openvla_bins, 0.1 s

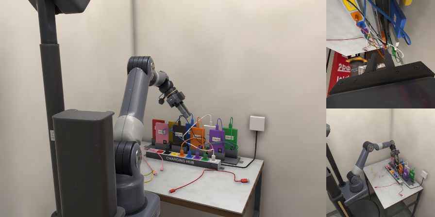R 121 32 1487, 60 80 -5, 36 -21 91, 24. Base. Camera 590, -1 -97 -22

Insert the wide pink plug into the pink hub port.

121 129 117 114 113 133 55 128 128 128
